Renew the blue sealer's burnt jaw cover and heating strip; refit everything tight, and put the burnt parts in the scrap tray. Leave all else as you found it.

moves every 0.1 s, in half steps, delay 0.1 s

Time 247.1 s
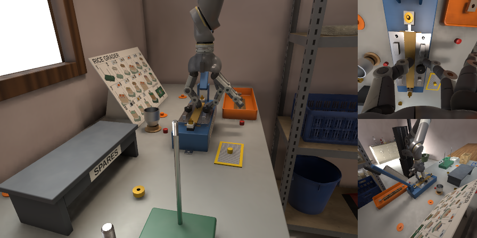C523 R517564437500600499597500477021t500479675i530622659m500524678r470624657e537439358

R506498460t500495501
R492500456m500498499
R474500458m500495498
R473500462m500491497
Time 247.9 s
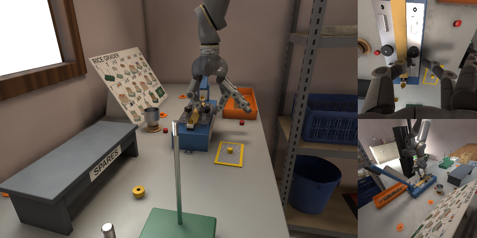C523 R524563425499600500597501477024t500474676i530622659m500521677r470624657e541433350

R497500546t500501500
R511500550
R528502543t500504499
R529502539t500507499
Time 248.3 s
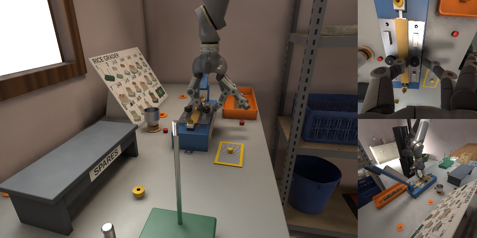C523 R525563434499600499597500478030t500469677i530622659m500523678r470624657e540435356

R483502532
R436500519
R449500490t500501499
R489500466t500499500
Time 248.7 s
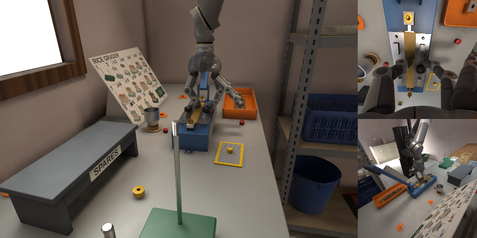C523 R517563437500600499597500477023t500476676i530622659m500523678r470624657e537439358

R506500460
R492500456
R474500458
R474500460m500492498
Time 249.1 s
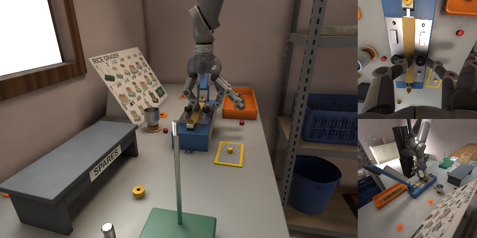C523 R517563429500600500597500477033t500475676i530622659m500531680r470624657e538437352

R517500466m500489498
R562500479m500491498
R549500507m500499500
R511500536m500502500
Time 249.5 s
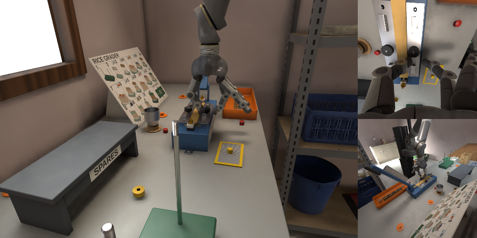C523 R524563425499600500597501477023t500474676i530622659m500521678r470624657e541433350

R499502546
R511502548
R530502543
R530502541t500506498
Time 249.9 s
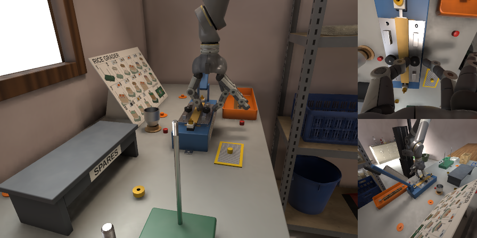C523 R524563433499600499598501478031t500468677i530622659m500523678r470624657e540435356

R487502534t500508498
R436500519
R449500490t500501500
R489500466t500499500
